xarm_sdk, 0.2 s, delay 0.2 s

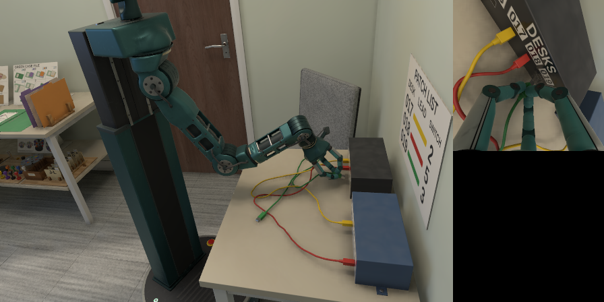R 517 309 48, 58 22 -79, 67 -67 31, 4, tips 0 -14 152, 2 1 145, -12 7 151. Base. Camera 868 -619 744, -58 64 -50, 79 60 -14
arm.set_servo_cartesian([517.1, 308.9, 48.0, 158.8, -32.3, 56.8])
arm.set_gripper_position(25)
arm.move_thumb(0.0, -14.5, 151.5)
arm.move_index(2.4, 1.4, 145.3)
arm.move_middle(-12.3, 7.1, 151.2)
base.move(0.0, 0.0, 0.0)

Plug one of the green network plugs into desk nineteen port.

arm.set_servo_cartesian([523.0, 311.7, 49.0, 152.0, -39.8, 57.6])
arm.set_gripper_position(0)
arm.move_thumb(0.0, -0.3, 144.3)
arm.move_index(-1.7, 0.3, 143.3)
arm.move_middle(5.6, -2.8, 139.4)
